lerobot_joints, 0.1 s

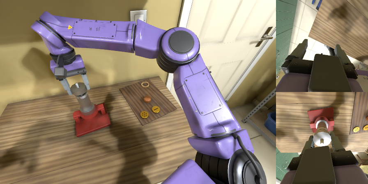R joints 126 15 68 71 89 112 -160, 544 -59 218, 0 0 -100, -13 -99 0, 57. L joints 161 -16 -38 103 51 -87 -16, 439 390 216, 0 0 -100, 0 -100 0, 94. Torso joints 642. Base. Head -35 44. Camera 118 -47 542, 59 -41 -70, -57 -82 0
{"right_j1.pos": 125.8, "right_j2.pos": 15.5, "right_j3.pos": 68.3, "right_j4.pos": 70.9, "right_j5.pos": 89.0, "right_j6.pos": 112.5, "right_j7.pos": -159.7, "right_grip.pos": 60, "left_j1.pos": 160.9, "left_j2.pos": -16.2, "left_j3.pos": -37.6, "left_j4.pos": 102.7, "left_j5.pos": 50.6, "left_j6.pos": -86.6, "left_j7.pos": -16.3, "left_grip.pos": 100, "t1.pos": 642.4, "forward.pos": 0.0, "left.pos": 0.0, "turn_left.pos": 0.0, "pan.pos": -34.7, "tilt.pos": 44.0}

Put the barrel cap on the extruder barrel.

{"right_j1.pos": 124.2, "right_j2.pos": 16.5, "right_j3.pos": 68.5, "right_j4.pos": 73.1, "right_j5.pos": 88.7, "right_j6.pos": 110.0, "right_j7.pos": -157.3, "right_grip.pos": 50, "left_j1.pos": 160.9, "left_j2.pos": -16.3, "left_j3.pos": -37.6, "left_j4.pos": 102.7, "left_j5.pos": 50.6, "left_j6.pos": -86.6, "left_j7.pos": -16.3, "left_grip.pos": 100, "t1.pos": 642.4, "forward.pos": 0.0, "left.pos": 0.0, "turn_left.pos": 0.0, "pan.pos": -34.6, "tilt.pos": 44.0}
